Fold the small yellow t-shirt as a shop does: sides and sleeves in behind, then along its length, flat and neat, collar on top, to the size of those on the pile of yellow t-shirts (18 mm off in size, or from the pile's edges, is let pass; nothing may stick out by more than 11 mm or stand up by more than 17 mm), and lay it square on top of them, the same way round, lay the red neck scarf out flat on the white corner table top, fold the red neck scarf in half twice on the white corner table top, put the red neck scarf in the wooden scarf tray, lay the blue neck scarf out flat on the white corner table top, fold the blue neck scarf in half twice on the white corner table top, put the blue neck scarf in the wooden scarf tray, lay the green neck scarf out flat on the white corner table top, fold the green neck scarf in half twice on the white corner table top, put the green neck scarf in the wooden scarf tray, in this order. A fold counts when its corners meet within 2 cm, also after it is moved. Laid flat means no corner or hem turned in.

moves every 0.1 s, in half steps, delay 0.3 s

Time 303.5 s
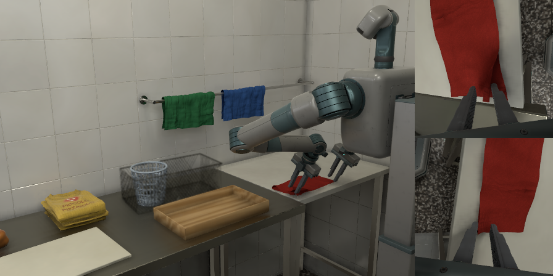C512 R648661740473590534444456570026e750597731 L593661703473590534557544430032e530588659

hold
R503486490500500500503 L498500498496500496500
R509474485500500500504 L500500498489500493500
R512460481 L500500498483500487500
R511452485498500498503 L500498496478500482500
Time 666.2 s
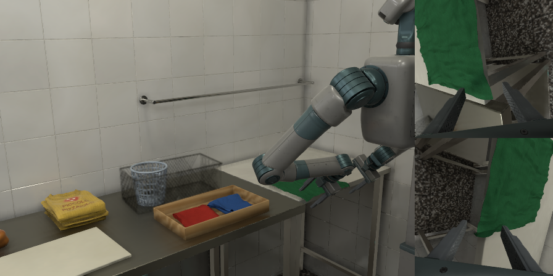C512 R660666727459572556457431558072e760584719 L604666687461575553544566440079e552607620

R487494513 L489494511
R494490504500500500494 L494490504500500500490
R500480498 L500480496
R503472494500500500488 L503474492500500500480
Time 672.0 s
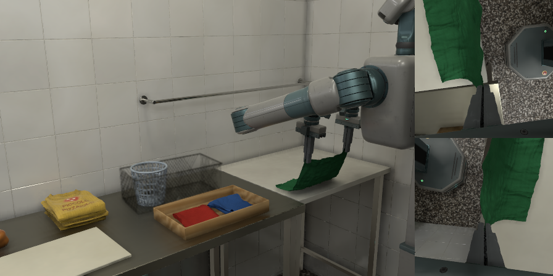C512 R659623728496600505441494580002e745550740 L604623687496600505559506419002e533564642

R480544524479500484500 L482544524481500484500
R478544528483500485500 L480546526483500485500
R476544530485500487500 L480544528485500487500
R476544530487500491500 L476544530487500491500
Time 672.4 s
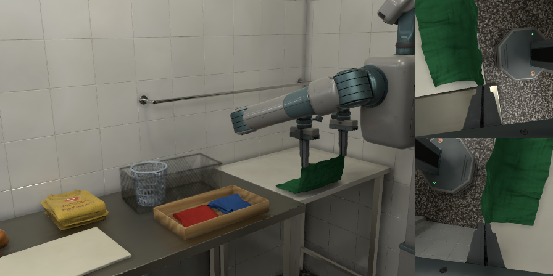C512 R657630732504600494441508580002e739552742 L602629690504600494559492419002e533565641

R474542530489500491500 L475542532487500491500
R475542532489500493500 L475542534489500493500
R473540532489500493500 L475542534489498491500
R473540534489500493500 L473542534489500493500
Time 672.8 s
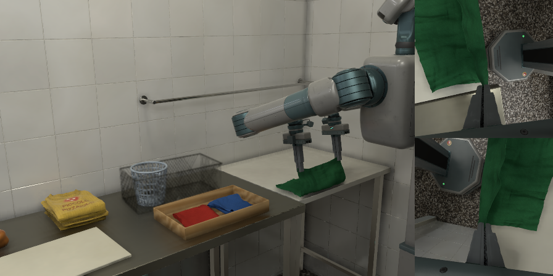C512 R654636736511598485442518579002e730556743 L599636695511598485558482421002e534568641

R473540534491500493500 L473540534489500493500
R473540532491500491500 L475540532491500493500
R475542532491500491500 L473540532491500493500
R475540532489500491500 L475542532491500491500
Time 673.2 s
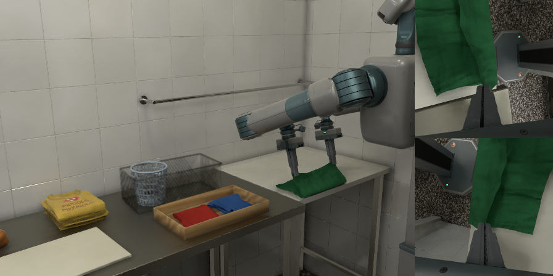C512 R649644743516596478443527577002e722559743 L594644701516596478557472422002e538570644

R473540532489500493500 L473540532489500493500
R473538532491500493500 L475538532489500493500
R475534532491500493500 L475534532492500495500
R478528528493500493500 L476528530494500495500
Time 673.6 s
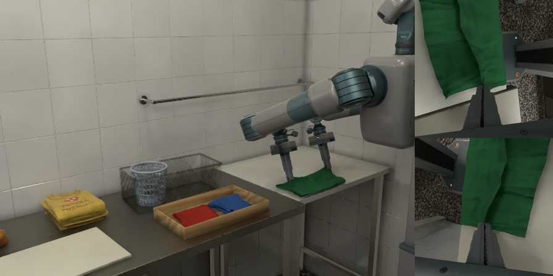C512 R645650748520594473444534576002e711563742 L590650706520594473556466424002e543572647

R480520524494500495500 L480520524494500495500
R483514517496500496500 L483514517
R489508513498500496500 L489508511496500496500
L493502507
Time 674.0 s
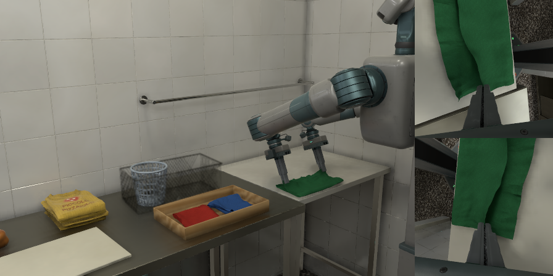C512 R640657754524591466446541573002e698567740 L586657713524591467554459426002e550574653

R498500502 L496500502
R498498500500500500500
hold
hold
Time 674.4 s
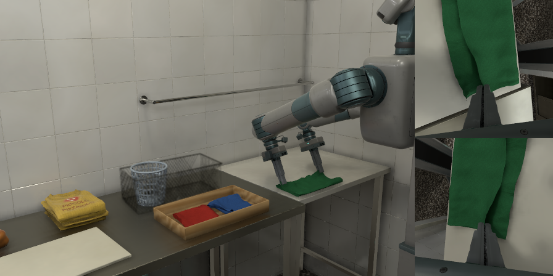C512 R639659756526590465447544573002e691568739 L584658715526590465553456427002e556574657

hold
R496502502 L496502504
R493506511 L491506511
R489510515 L487508517
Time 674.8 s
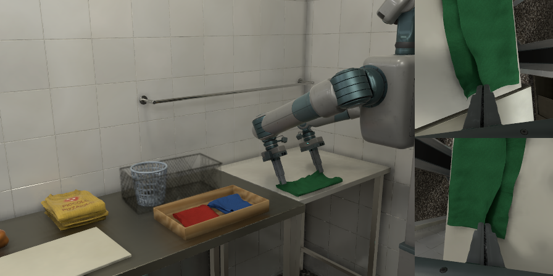C512 R638659757526590465447544573002e690568738 L584659715526590465553456427002e556574657

R489508515 L485508517500500502500
R491504509
L494502502
hold
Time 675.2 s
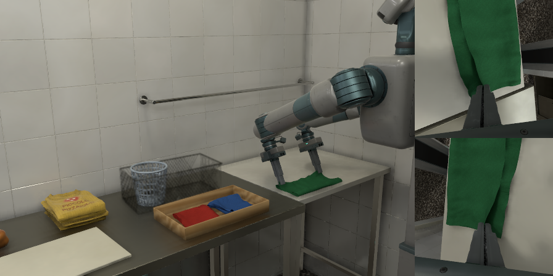C512 R637660758526590464447544573002e687569737 L583660717526590465553456428002e559574659

hold
hold
hold
hold
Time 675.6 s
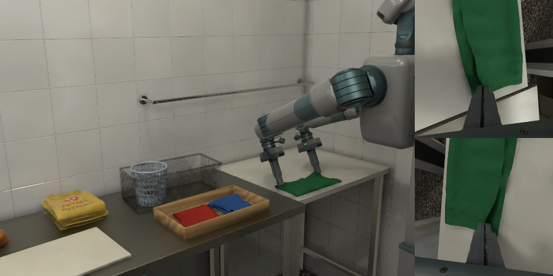C512 R636661760526590465447544573002e684569737 L581661719526590465553456427002e562573661

L502496496
L503496494
hold
hold
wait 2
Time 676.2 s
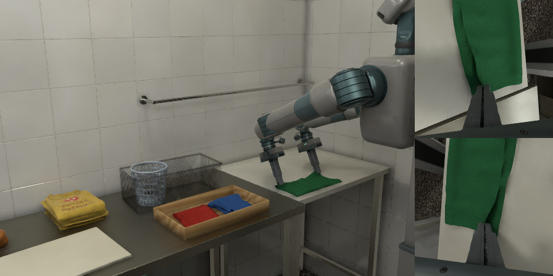C512 R636661760526590465447544573002e684569737 L581661719526590465553456427002e562573661

R502496498500500500510 L500496496500500500510
R500494498500500500520 L500494496500500500520
R500492498 L500490496
R500488496500500500508 L500488496500500500508
R500484498 L500484498
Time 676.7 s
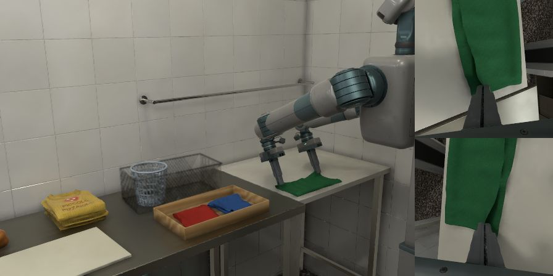C512 R636661760526590465447544573002e684569737 L582660719526590465553456427002e561573661

R498480500500500500504 L498480500500500500504
R496474502e482484502 L496474502
R494468504e480480504 L494468504
R493460507 L492462505
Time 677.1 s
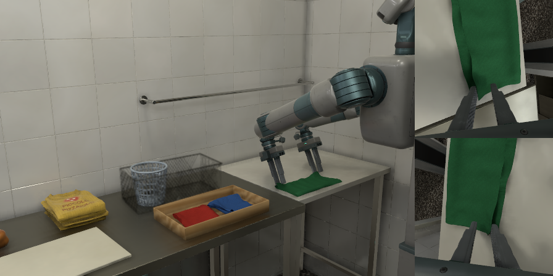C512 R636659760526590465447544573030e684568737 L581659719526590464553456427030e561573661

R495456506500500500506 L492456505500500500506
R498450500 L496452500
R502450496 L501450494e484476499
R503462494 L503462492e486478499
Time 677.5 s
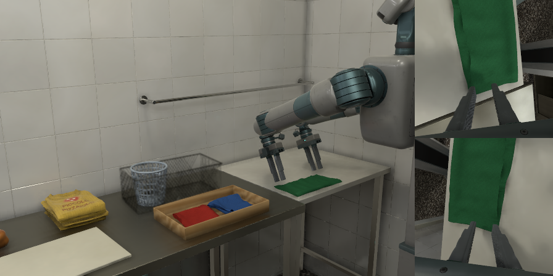C512 R635655761526590465447544573034e684565738 L581655720526590464553456428034e560571661

R503476494 Le496484502
hold
hold
hold
